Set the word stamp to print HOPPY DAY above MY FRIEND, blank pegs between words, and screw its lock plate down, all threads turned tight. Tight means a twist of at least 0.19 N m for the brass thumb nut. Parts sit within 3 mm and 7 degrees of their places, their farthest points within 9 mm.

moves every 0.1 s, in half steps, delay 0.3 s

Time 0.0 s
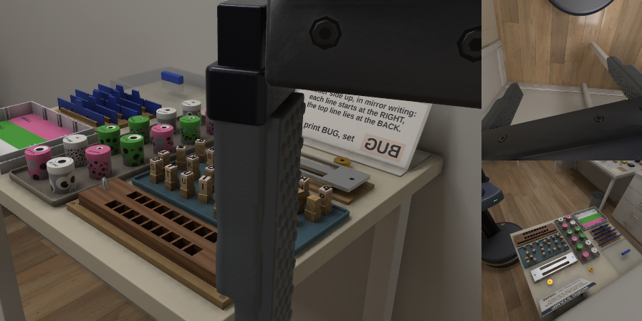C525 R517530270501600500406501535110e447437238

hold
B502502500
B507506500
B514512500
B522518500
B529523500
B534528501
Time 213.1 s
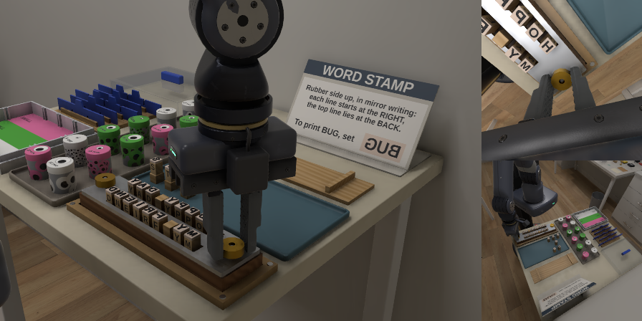C525 R499578358500600500596500529025e455448349

R499500498498616501500
R499500498498604501500
R499500498498582501500
R499500498498554501500
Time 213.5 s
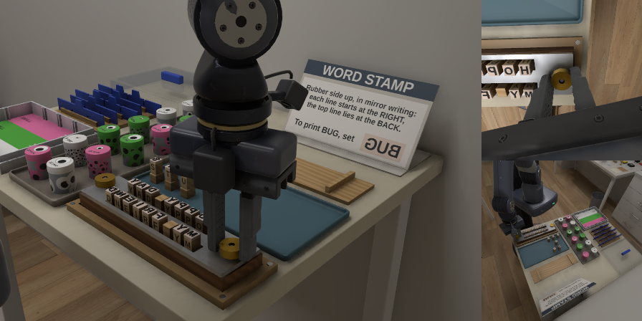C525 R499578358500600500583500444025e454448349

R500500500500524500500
hold
hold
R499500498500472500510
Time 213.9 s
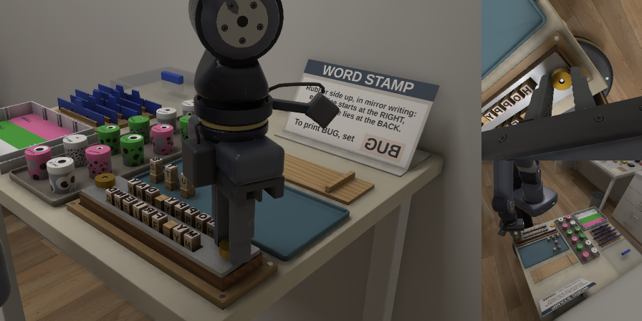C525 R499578358500600500543500410025e455448349

R499500498500442500507
R500500500500414500500
R500500500500396500500
R500500500500386500500
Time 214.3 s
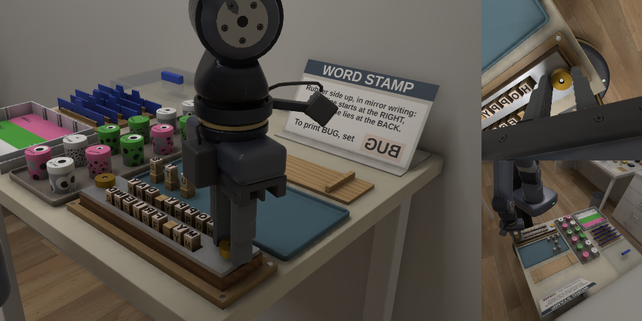C525 R499578358500600500555500416031e455448349

R498500501502384499500
R498500501503384501500
R500498500500382500500
R500498500500384500500
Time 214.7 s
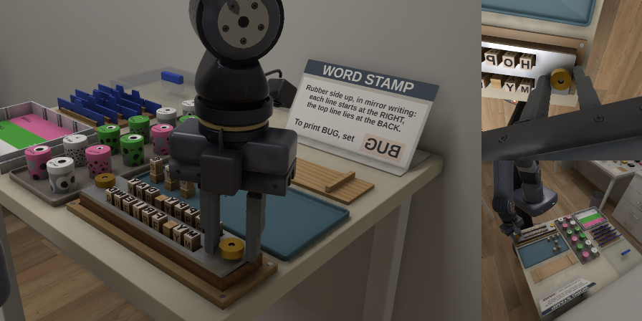C525 R499578358500600500598500480032e455448349

R498500501500386500500
R500500500502386499500
R499500498503382501500
R499498498500384500500
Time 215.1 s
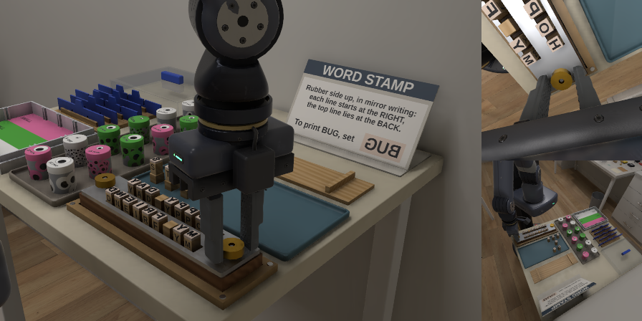C525 R499578358500600500578500563032e455448349

R500500500500384500500
R500500500500384500500
R500500500500384500500
R498498501500384500500
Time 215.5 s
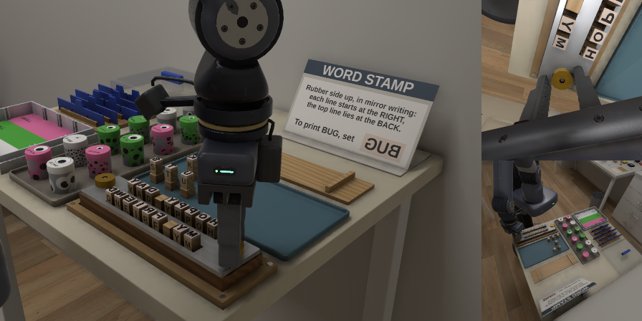C525 R499578358500600500500500600032e455448349

R498498501502382499500
R500500500502384499500
R500500500500384500500
R500500500500384500500
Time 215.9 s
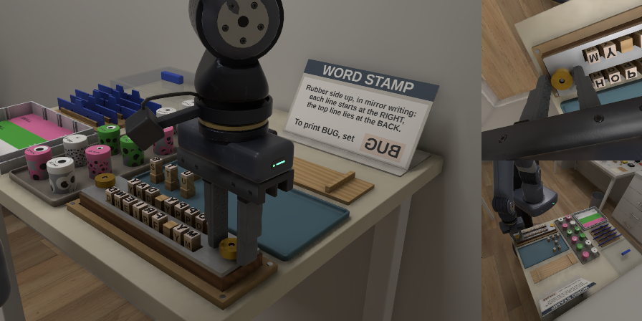C525 R499578358500600500423500564032e455448350

R500498500500384500500
R499498498500384500500
R498500501500384500500
R498500501502384499500
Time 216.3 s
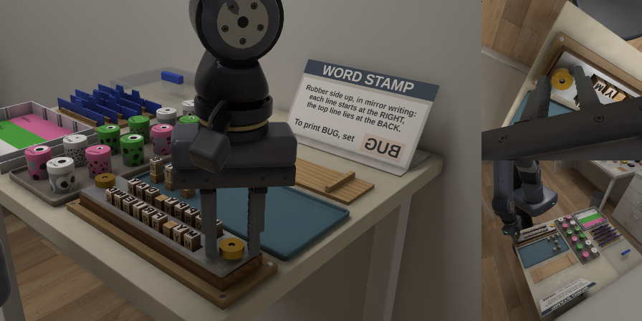C525 R499578358500600500402500480032e455448349

R500500500502388499500
R499500498500406500500
R500500500500430500500
R500498500500462500500
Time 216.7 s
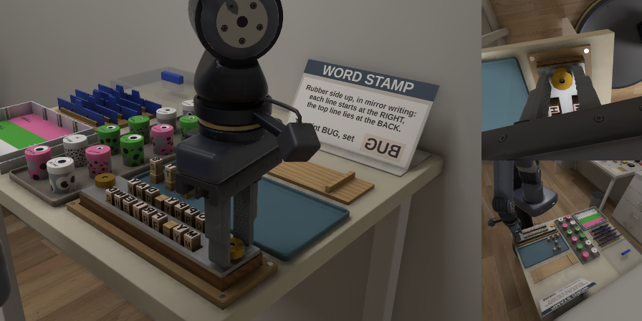C525 R499578358500600500453500412032e455448349

hold
hold
R498500501500500500500
R498500501500500500481
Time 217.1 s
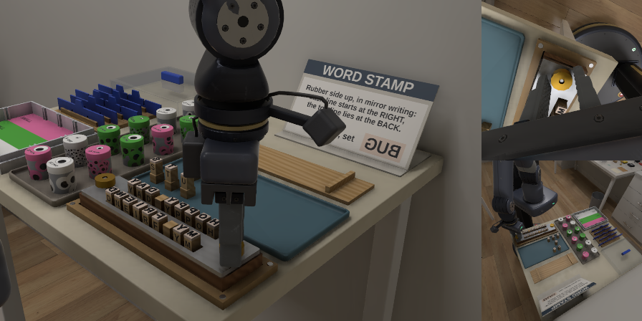C525 R499578358500600500494500400032e455448349

hold
hold
hold
R500500500500504500500
R500500500500526500500
